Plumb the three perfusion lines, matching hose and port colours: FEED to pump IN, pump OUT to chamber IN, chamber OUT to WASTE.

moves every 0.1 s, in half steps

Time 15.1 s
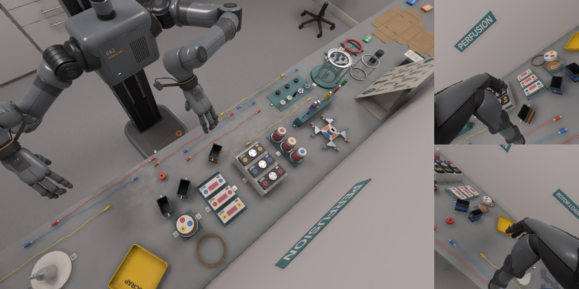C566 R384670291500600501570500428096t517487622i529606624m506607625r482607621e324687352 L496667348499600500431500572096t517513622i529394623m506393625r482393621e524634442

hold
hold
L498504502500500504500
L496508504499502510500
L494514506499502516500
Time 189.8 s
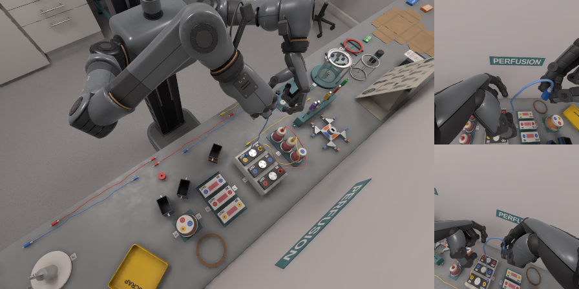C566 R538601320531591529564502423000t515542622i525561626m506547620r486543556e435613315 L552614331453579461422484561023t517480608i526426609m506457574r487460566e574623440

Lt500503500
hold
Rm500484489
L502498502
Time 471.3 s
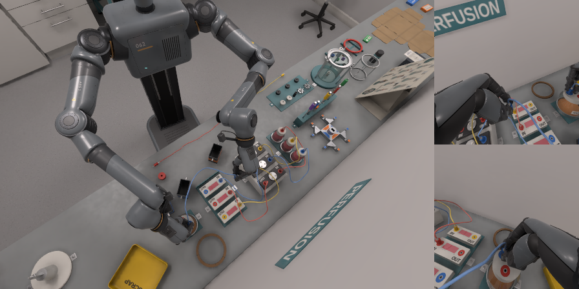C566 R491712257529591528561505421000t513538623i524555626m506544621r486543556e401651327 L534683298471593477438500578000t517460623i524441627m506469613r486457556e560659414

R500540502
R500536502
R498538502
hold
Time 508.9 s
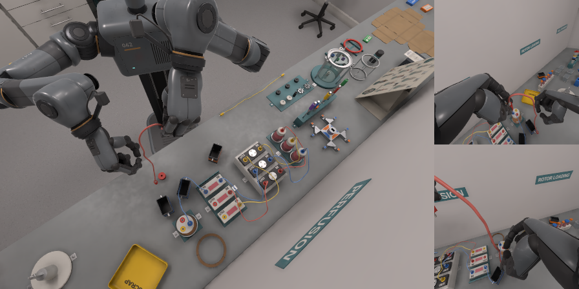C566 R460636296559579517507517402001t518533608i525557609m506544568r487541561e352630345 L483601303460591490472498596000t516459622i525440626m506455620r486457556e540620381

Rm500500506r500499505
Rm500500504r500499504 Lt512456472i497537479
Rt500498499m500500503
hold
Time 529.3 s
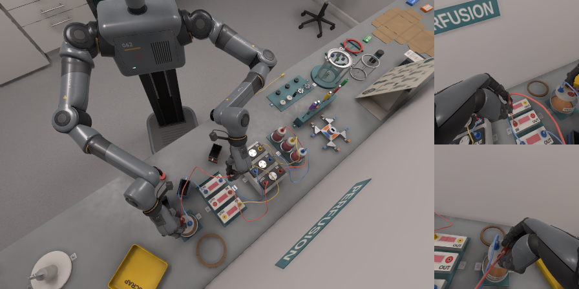C566 R484709260535593513534500406023t516528624i525565625m506570627r487541566e389660337 L528684299470593477438500579000t517457623i525438627m506467614r486457556e562659413

hold
hold
Rm500499499
hold
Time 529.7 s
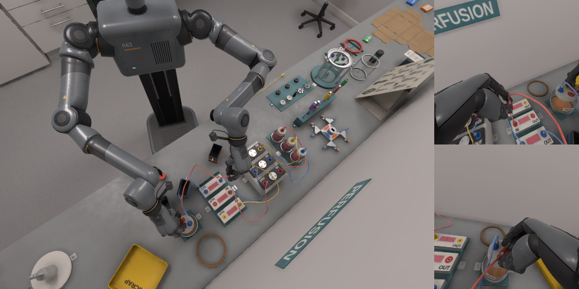C566 R483709260536593513534500406021t516528624i525565625m506565625r487541566e389660337 L528684299470593477438500579000t517457623i525438627m506467614r486457556e562659413

hold
hold
hold
hold
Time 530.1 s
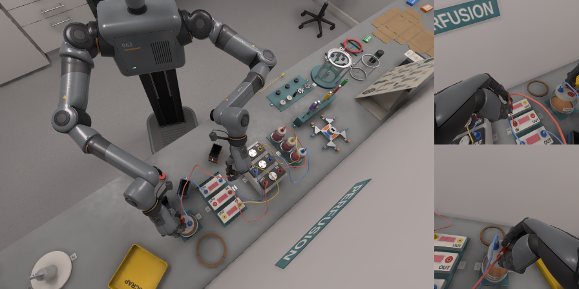C566 R483709260536593513534500406021t516528624i525565625m506565625r487541566e389660337 L528684299470593477438500579000t517457623i525438627m506467614r486457556e562659413

hold
hold
hold
Rt501499500i500501500m500501500 L496490500
Rt501494500i501506500m500506500 L494480500500502500500
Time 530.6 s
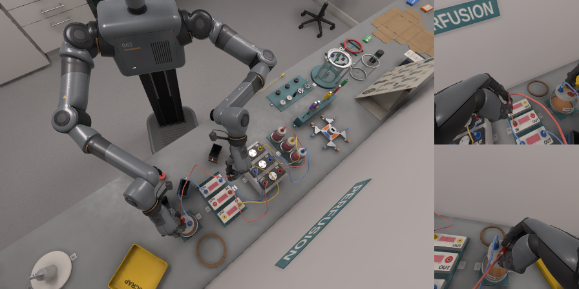C566 R483709260536593512534500406021t516528624i525565625m506565625r487541566e389660337 L528683299470593477438500579000t517457623i525438627m506467614r486457556e561659413

L488462501
L482446503500504502500
L478434503500506502500
L476426501500506500500e499468480
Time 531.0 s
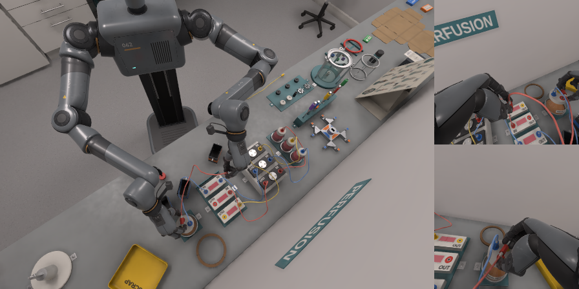C566 R483709260536593512534500406032t517522624i526571625m506571625r487541566e389660337 L524672300469592478441500581000t517457623i525438627m506467614r486457556e561655410

L474422500500506500500e497464476
Re500492498 L474422502502506500500e498466474
R500500500 L474422502502506502500
L474422500500506502500
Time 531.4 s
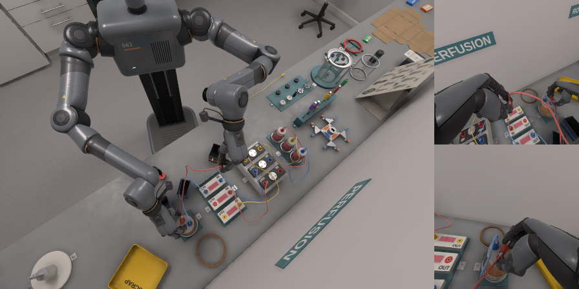C566 R483709260535593512534500406032t517522624i526571625m506571625r487541566e389659336 L518655300467592480445499583000t517457623i525438627m506467614r486457556e560648405

L474422500500506500500t508461476
R498498500 L474422500500506500500
R494494500 L474422502500506500500
R490490497 L474422502500506502500
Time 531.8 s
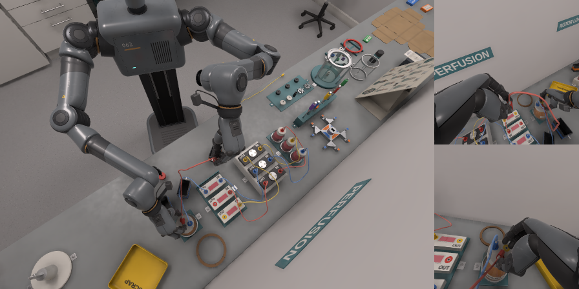C566 R483708260536593513534500406032t517522624i526571625m506571625r487541566e388659336 L512638300466592481449499586000t516457622i525438627m506467614r486457556e557641398

R482482495 L474422500500506502500
R474474492 L476422501500506500500
R461468490 L474422502498506500500e479456475
R446464491 L472422502498506502500e479454479
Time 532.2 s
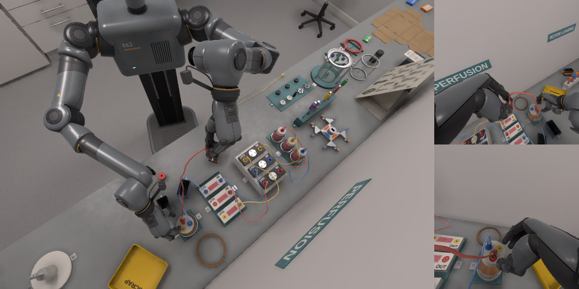C566 R477703258536593512534500406032t517522624i526571625m506571625r487541566e383657336 L507620301465592482453499588000t516457622i525438627m506467614r486457556e553632392

R436464502 L472426502500508502500
R431470516500500502500 L470430502500508500500
R434480538500502504500 L462444502500508500500
R438492558 L454460503500510502500
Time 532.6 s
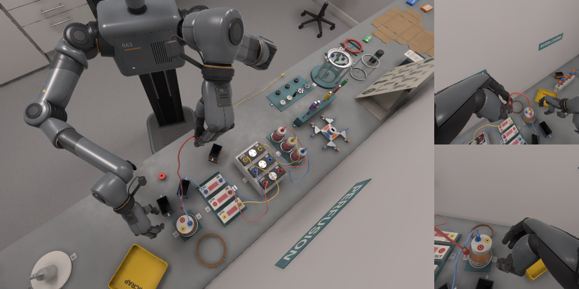C566 R463697262534593512533500406032t517522624i526571625m506571625r487541566e368655339 L499606301463592485458498591000t516457622i525438627m506467614r486457556e547623387

R442498573500502502500e414490533 L448474505500512502500
R443500579500502504500 L444482505498514502500
R443502581500502504500 L448490503498514502500
R443502581500502504500 L456492503500510502500
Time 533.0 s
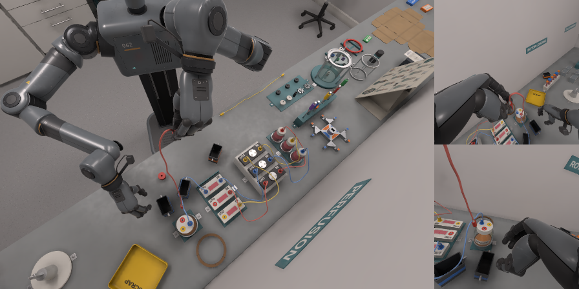C566 R449697278533594510531499405032t517522624i526571625m506571625r487541566e350652348 L487601302461591488468498595000t516457622i525438627m506467614r486457556e542620383

R445502579502502504500 L470494502500506502500
R449502577502502504500 L484496501500504502500
R464504566
R481508553500502502500 L500500502
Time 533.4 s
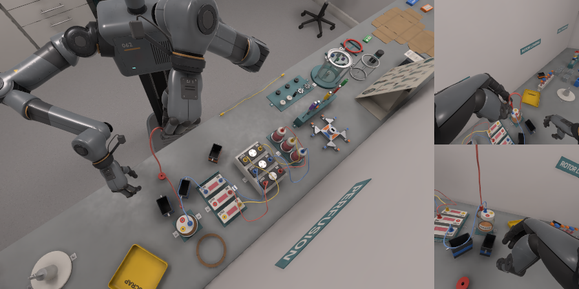C566 R439697295530595509529500404032t517522624i526571625m506571625r487541566e336648358 L483600303459591490471498596000t516457622i525438627m506467614r486457556e540620381

R502512536
R519516523e506506494
R527518514e517514485
R527514510
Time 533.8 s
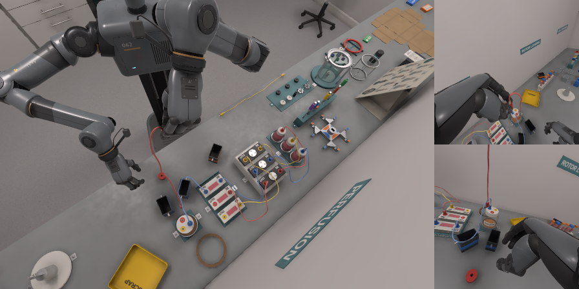C566 R441700301530595509529500404032t517522624i526571625m506571625r487541566e337649359 L483601303459591490471498596000t516457622i525438627m506467614r486457556e540620381

R522510507
R512506503
hold
hold
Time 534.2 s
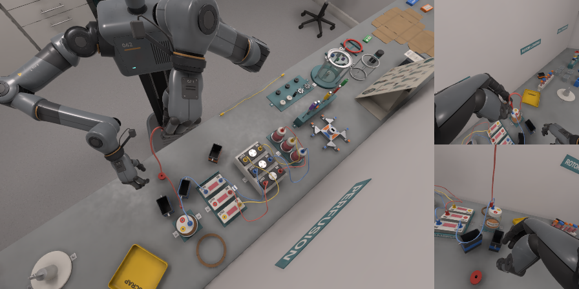C566 R445702302530595509529500404032t517522624i526571625m506571625r487541566e339652357 L483601303459591490471498596000t516457622i525438627m506467614r486457556e540620381

R500500502
hold
R500500500
R498500498 L498500498
R496500498 L496500496
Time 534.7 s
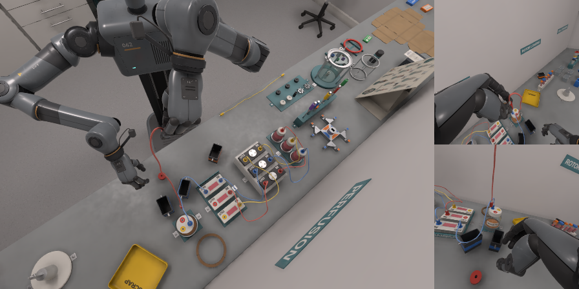C566 R444702302530595509529500404032t517522624i526571625m506571625r487541566e338652357 L483601302459591490471498596000t516457622i525438627m506467614r486457556e540620381

R492500494 L492498494
R489500491 L489498491
R483498489 L483500489
R481498485 L481500487
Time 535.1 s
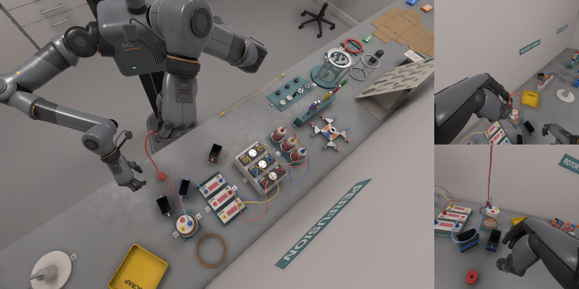C566 R441702299530595509529500404032t517522624i526571625m506571625r487541566e337650358 L480601300459591490471498596000t516457622i525438627m506467614r486457556e537619380

R479500483 L477500485
R475500480 L477500481
R473500480 L475500480
R475500480 L475500480
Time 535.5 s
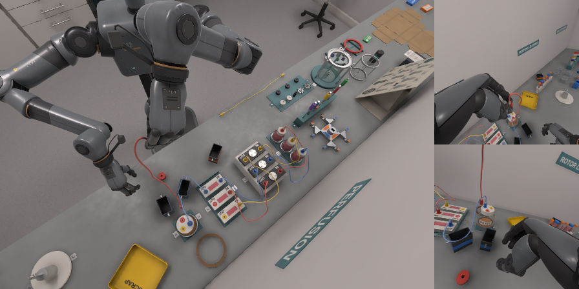C566 R436702295530595509529500404032t517522624i526571625m506571625r487541566e335648360 L474601296459591490471497596000t516457622i525438627m506467614r486457556e533618377

R477500483 L477498483
R479498485 L479498485
R485498489 L483500487
R489500491 L489500491
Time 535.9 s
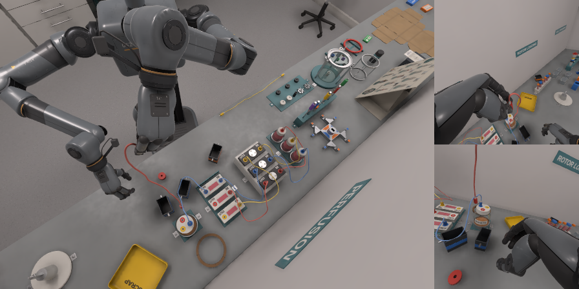C566 R432702292530595509529500404032t517522624i526571625m506571625r487541566e334646361 L470601293459591490471497596000t516457622i525438627m506467614r486457556e528616375

R490500493 L492500494
R494500496
L498498500
hold
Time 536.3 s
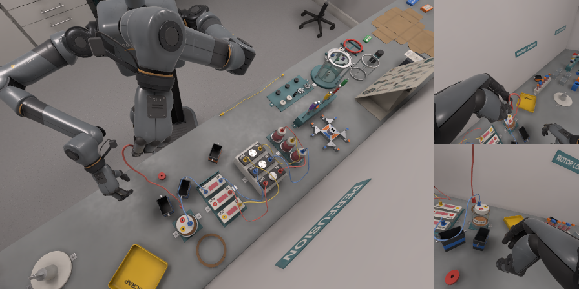C566 R431702291530595509529500404032t517522624i526571625m506571625r487541566e334646361 L469600292459591490471497596000t516457622i525438627m506467614r486457556e527616374

L500500500
hold
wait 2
R512498495500498500500
R529498486498498498500
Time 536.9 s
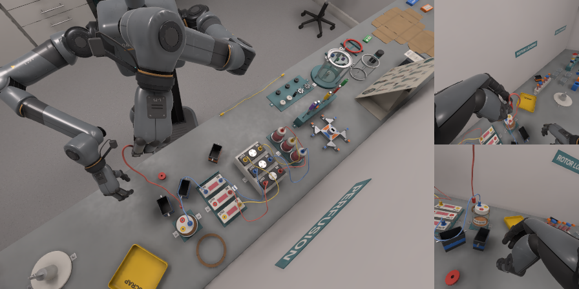C566 R432702291530595509529500404032t517522624i526571625m506571625r487541566e334646360 L469601292459591490471497596000t516457622i525438627m506467614r486457556e527616374

R549498477494496496500
R568498468492494496500
R578498463492492494500
R580496463492492494500e559530459
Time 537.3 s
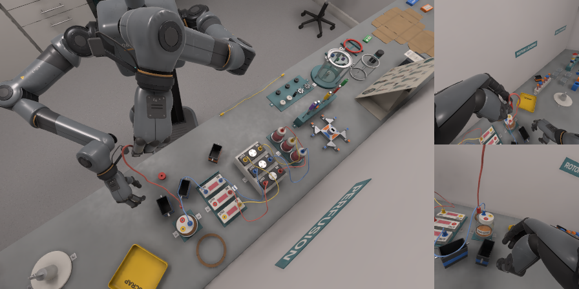C566 R446701284533594506533494406032t517522624i526571625m506571625r487541566e344654353 L469601292459591490471498596000t516457622i525438627m506467614r486457556e527616374

R580496463490494493500e560524462
R580496463490494493500
R580498463490494493500
R578496463490494491500
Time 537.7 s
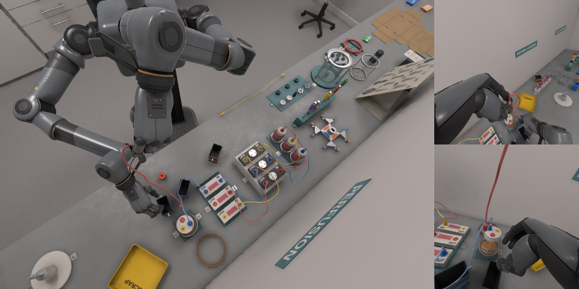C566 R464700275537593502538487408032t517522624i526571625m506571625r487541566e358659344 L469601292459591490471498596000t516457622i525438627m506467614r486457556e527616374

R572498472492494494500
R565496480492494496500
R553496493
R540498506498500498500
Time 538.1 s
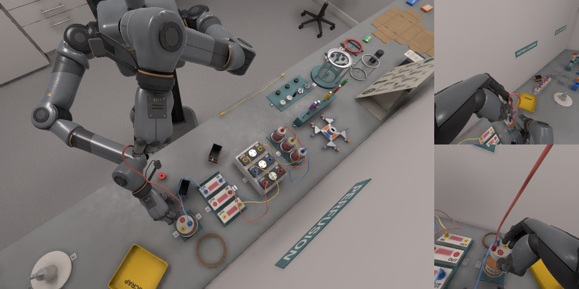C566 R478700271540592500541482411032t517522624i526571625m506571625r487541566e371662340 L469601292459591490471497596000t516457622i525438627m506467614r486457556e527616374

R525498510
R513498509
R506500504
hold
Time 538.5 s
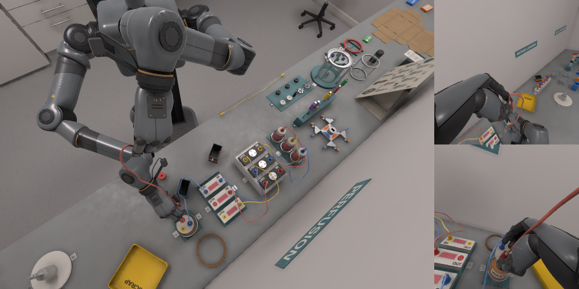C566 R482700272541591499541481411032t517522624i526571625m506571625r487541566e374663340 L469601292459591490471497596000t516457622i525438627m506467614r486457556e527616374

R500500500
hold
hold
hold
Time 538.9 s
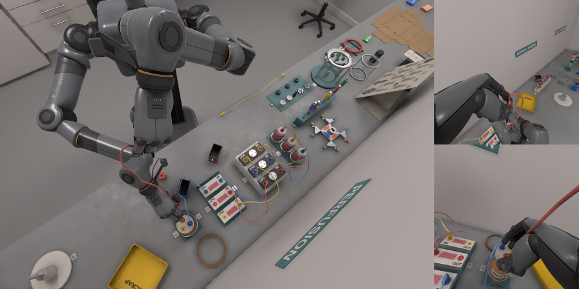C566 R482700272541591499541481411032t517522624i526571625m506571625r487541566e374663340 L469601292459591490471497596000t516457622i525438627m506467614r486457556e527616374

hold
hold
hold
hold
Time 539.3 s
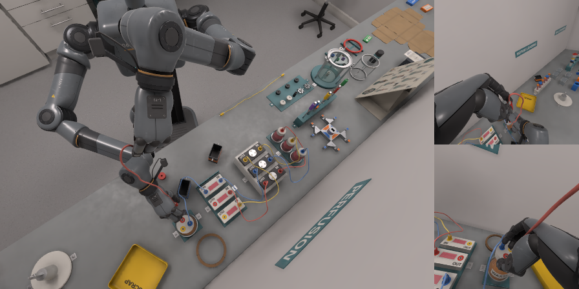C566 R482700272541591499541481411032t517522624i526571625m506571625r487541566e374663340 L469601292459591490471497596000t516457622i525438627m506467614r486457556e527616374

hold
hold
hold
hold
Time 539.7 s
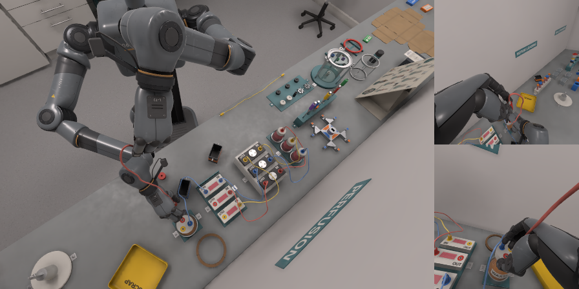C566 R482700272541591499541481411032t517522624i526571625m506571625r487541566e374663340 L469601292459591490471497596000t516457622i525438627m506467614r486457556e527616374

hold
hold
hold
hold
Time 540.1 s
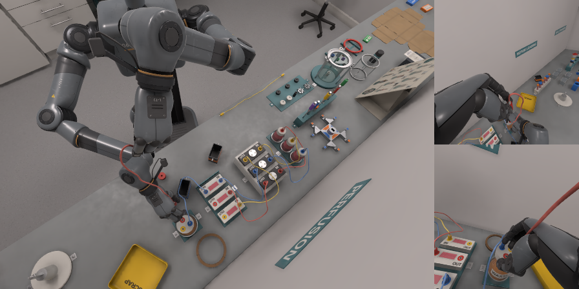C566 R482700272541591499541481411032t517522624i526571625m506571625r487541566e374663340 L469601292459591490471497596000t516457622i525438627m506467614r486457556e527616374

hold
hold
hold
hold
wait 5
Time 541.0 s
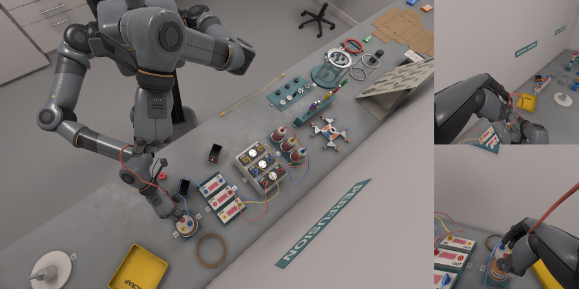C566 R482700272541591499541481411032t517522624i526571625m506571625r487541566e374663340 L469601292459591490471497596000t516457622i525438627m506467614r486457556e527616374

hold
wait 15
R496500502
R490500505502502500500
R479498509504502500500
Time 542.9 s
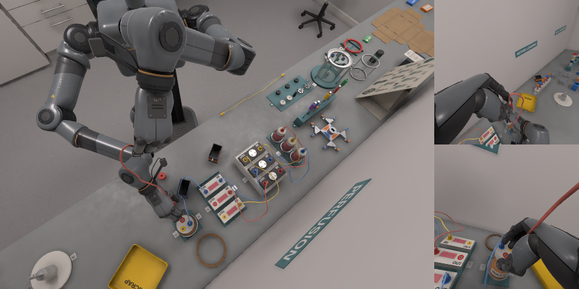C566 R481700273541591500540482410032t517522624i526571625m506571625r487541566e373663340 L469601292459591490471497596000t516457622i525438627m506467614r486457556e527616374

R471498512504504500500
R463498516506506502500e468488506
R459498518508506502500 L500500502500500498500
R459498518508504502500
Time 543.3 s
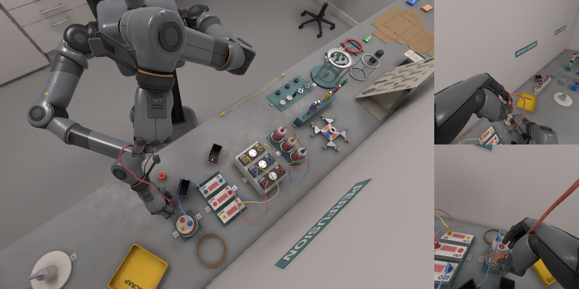C566 R474699276540592502537486408032t517522624i526571625m506571625r487541566e365662342 L469601292460591490471498596000t516457622i525438627m506467614r486457556e527616374

R459500520508504502500 L500498500
R459498520508506502500
R459498518508506502500
R457500517510506505500
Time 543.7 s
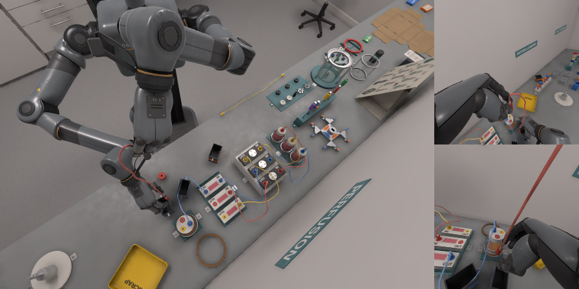C566 R464699280538592506533492406032t517522624i526571625m506571625r487541566e358660345 L469601292460591490471498596000t516457622i525438627m506467614r486457556e527616374

R459498518508506504500
R461498516508504502500
R461498514508504502500
R463498512
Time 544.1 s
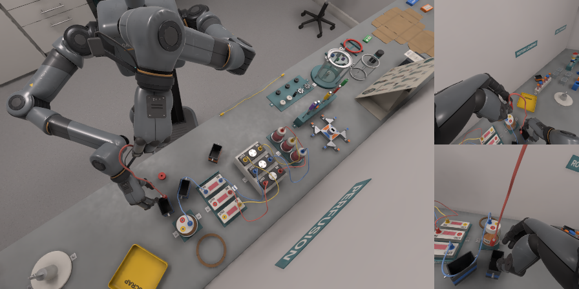C566 R455699284537593510530498404032t517522624i526571625m506571625r487541566e351657348 L469601292460591490471498596000t516457622i525438627m506467614r486457556e527616374

R465500508502502500500
R468500502502502500500
R470500498
R472500498
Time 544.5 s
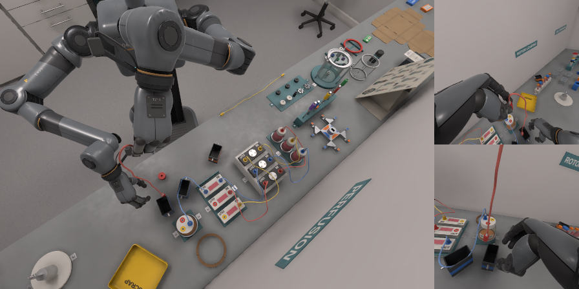C566 R448699285537593510528499404032t517522624i526571625m506571625r487541566e345655352 L469601292460591490471498596000t516457622i525438627m506467614r486457556e527616374

R472500500e481482511
R474500498
R480500499
R486500501
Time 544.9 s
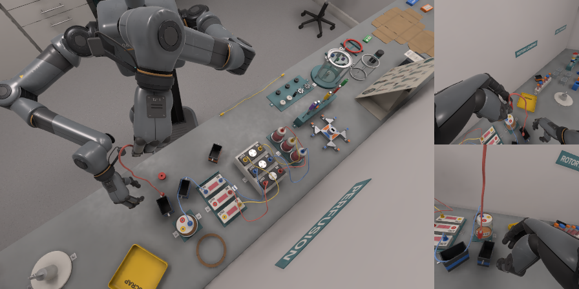C566 R442699284537592510528500404032t517522624i526571625m506571625r487541566e342652354 L469601292460591490471498596000t516457622i525438627m506467614r486457556e527616374

R490500499
R496500500
hold
Lt510461475
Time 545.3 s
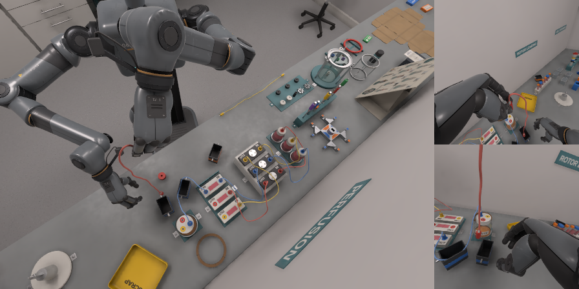C566 R441699284537593510528500404032t517522624i526571625m506571625r487541566e341651355 L469601292460591490471498596000t516457622i525438627m506467614r486457556e527616374

hold
hold
hold
hold
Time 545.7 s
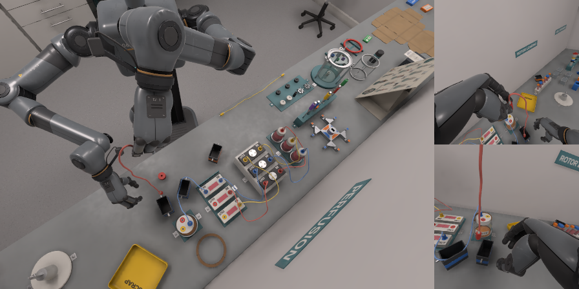C566 R441699284536593510528500404032t517522624i526571625m506571625r487541566e341651355 L469601292460591490471498596000t517457622i525438627m506467614r486457556e527616374

hold
hold
hold
hold
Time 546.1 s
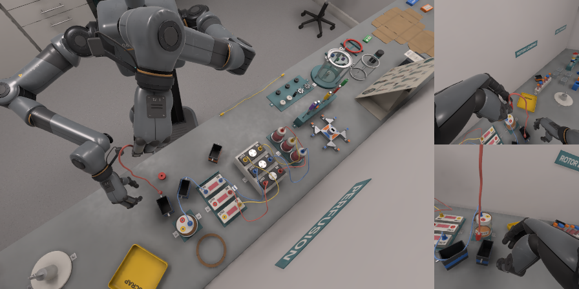C566 R441699284537593510528500404032t517522624i526571625m506571625r487541566e341651355 L469601292460591490471498596000t517457622i525438627m506467614r486457556e527616374

hold
hold
hold
hold
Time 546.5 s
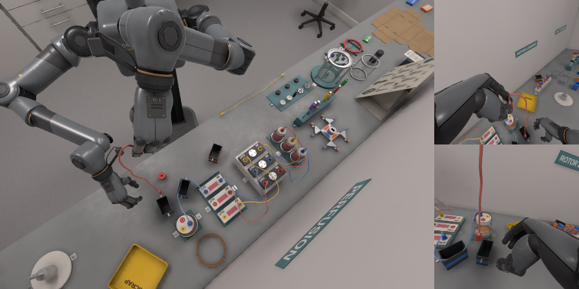C566 R441699284537593510528500404032t517522624i526571625m506571625r487541566e341651355 L469601292460591490471498596000t517457622i525438627m506467614r486457556e527616374

hold
hold
hold
hold
